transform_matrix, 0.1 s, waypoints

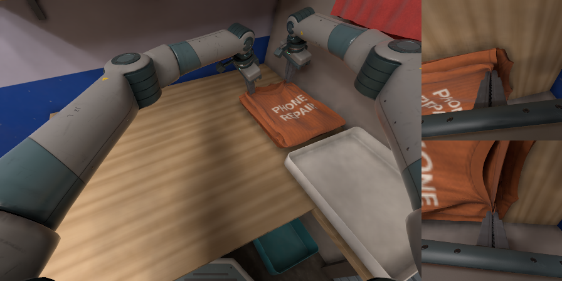R 877 -350 885, 24 -21 -95, 90 41 14, 2. L 796 -172 884, 29 -33 -90, 90 42 14, 2. Base. Head 0 50. Camera 134 -2 1348, 64 0 -77, 0 -100 0
right matrix: -0.364 0.899 0.243 0.877 0.885 0.415 -0.210 -0.350 -0.290 0.139 -0.947 0.885; gripper: 0.002
left matrix: -0.332 0.898 0.289 0.796 0.847 0.418 -0.329 -0.172 -0.416 0.135 -0.899 0.884; gripper: 0.002
base: 0.000 0.000 0.000
head: 0.000 0.873

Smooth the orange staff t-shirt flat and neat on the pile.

right matrix: -0.362 0.899 0.247 0.884 0.885 0.414 -0.211 -0.346 -0.292 0.143 -0.946 0.885; gripper: 0.001
left matrix: -0.339 0.899 0.278 0.802 0.843 0.421 -0.334 -0.165 -0.417 0.121 -0.901 0.884
head: -0.007 0.873
